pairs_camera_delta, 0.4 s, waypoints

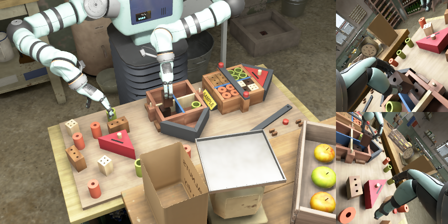R -238 -6 1329, 4 72 69, 88 30 -36, 81, tips 13 -10 103, 18 89 104, 3 90 105. L -5 -73 1415, 3 72 69, -23 -67 71, 32, tips 13 -16 104, 20 -61 105, 6 -61 105. Base. Camera 1107, -4 -72 -69

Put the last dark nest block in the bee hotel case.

R: position x=+0 y=+0 z=+0 | L: position x=+33 y=+17 z=+11 rotation rx=-0.1 ry=-6.1 rz=-6.2 grip=-14 thumb thumb_x=+1 thumb_y=-10 thumb_z=-1 index index_x=-1 index_y=+6 index_z=-1 middle middle_x=+0 middle_y=+6 middle_z=-1 | base forward=+0 left=+0 turn_left=+0.0
